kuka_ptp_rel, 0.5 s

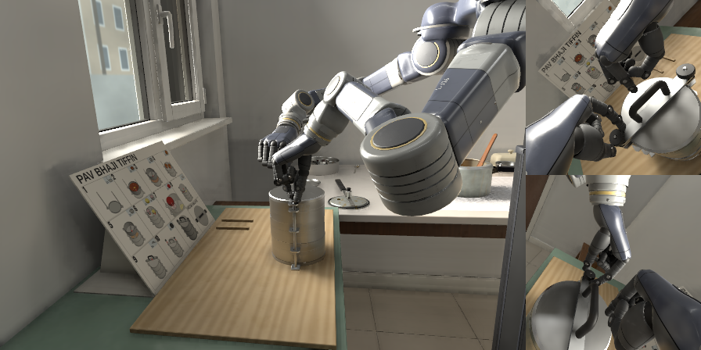R joints 45 70 -96 95 103 -37 -42, 472 -4 201, 9 32 -94, 24 91 33, 0, tips 21 44 81, 17 48 124, 6 43 74, -10 40 66, -22 39 60. L joints 42 61 -93 119 29 -84 62, 433 77 190, 1 1 -100, -98 20 -1, 3, tips -1 -34 125, 31 -60 126, 7 -45 70, -10 -42 61, -22 -40 55. Torso joints 634. Base. Camera 354 830 429, 18 -95 -25, -98 -18 -5

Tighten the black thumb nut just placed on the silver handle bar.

R: PTP_REL {A1 0.06, A2 0.00, A3 -0.01, A4 0.07, A5 -0.01, A6 0.01, A7 0.01}
L: PTP_REL {A1 -0.04, A2 0.01, A3 0.00, A4 0.04, A5 -0.03, A6 -0.06, A7 0.05}
L: GRIP(15.9)
L: SET_thumb({thumb_x 19.6, thumb_y 6.6, thumb_z 0.7})
L: SET_index({index_x -16.4, index_y -7.3, index_z -0.3})
